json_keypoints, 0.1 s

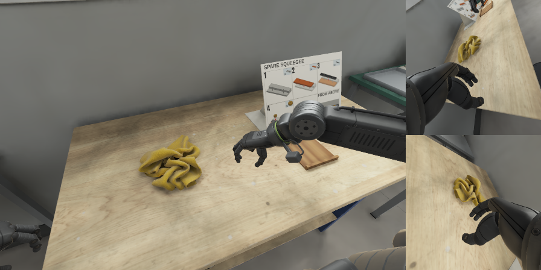R 401 -268 1003, 0 0 -100, 71 71 0, 40, tips 12 13 104, 20 65 105, 5 65 105, -8 33 56, -18 32 50. L 342 271 1011, 0 0 -100, -57 82 0, 34, tips 12 -16 104, 20 -62 105, 5 -62 105, -8 -34 56, -18 -33 50. Base. Head -20 43. Camera 129 -26 1423, 69 -25 -68, -34 -94 0
{"right": {"points": [401.5, -268.6, 1123.4, 380.3, -289.5, 1003.4, 422.4, -247.1, 1003.5], "thumb": [12.4, 12.9, 104.2], "index": [19.9, 65.4, 105.5], "middle": [5.1, 65.2, 105.4], "ring": [-8.2, 33.5, 55.6], "little": [-17.8, 32.4, 49.8]}, "left": {"points": [341.3, 271.1, 1130.8, 326.2, 293.0, 1010.7, 356.8, 249.1, 1010.8], "thumb": [12.4, -16.2, 104.3], "index": [20.0, -62.4, 105.4], "middle": [5.4, -62.3, 105.1], "ring": [-8.2, -34.0, 55.5], "little": [-17.7, -33.2, 49.9]}, "base": [0.0, 0.0, 0.000], "head": [-0.352, 0.750]}

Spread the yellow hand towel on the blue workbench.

{"right": {"points": [402.3, -268.9, 1123.1, 381.0, -289.6, 1003.1, 423.2, -247.2, 1003.2], "thumb": [12.4, 12.7, 104.6], "index": [20.1, 66.1, 105.5], "middle": [5.1, 65.3, 105.4], "ring": [-8.3, 33.4, 55.6], "little": [-17.7, 32.5, 49.6]}, "left": {"points": [342.2, 270.9, 1130.6, 326.9, 292.9, 1010.6, 357.7, 249.0, 1010.6], "thumb": [12.5, -16.2, 104.4], "index": [20.0, -61.7, 105.4], "middle": [5.5, -62.4, 105.2], "ring": [-8.2, -33.6, 55.2], "little": [-18.3, -33.3, 49.1]}, "base": [-0.1, 20.9, 0.000]}
